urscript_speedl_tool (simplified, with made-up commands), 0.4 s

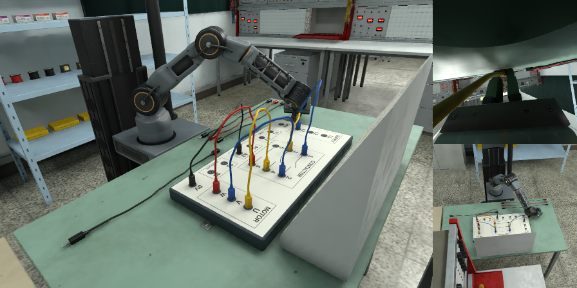R 310 408 1044, 25 61 75, -95 0 31, 12. Base. Camera 431, -2 46 89, 100 5 0

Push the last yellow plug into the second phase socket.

speedl(in_tool([-0.040, -0.003, -0.048, -0.01, 0.29, -0.01]), a=5)
rq_move(255)
set_base([0.000, 0.000, 0.000])
